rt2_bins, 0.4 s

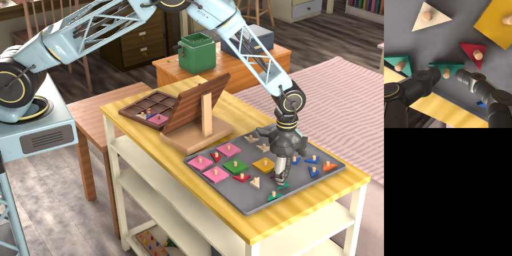R 738 -296 38, 0 -1 -100, 77 64 0, 20, tips 0 -23 176, 30 126 156, 0 21 178, -30 126 156. Base. Camera -34 -1352 983, 35 79 -51, 90 -43 -4

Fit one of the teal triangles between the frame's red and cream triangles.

0 128 128 128 128 128 128 245 128 133 128 128 128 128 128 120 128 128 128 128 128 128 128
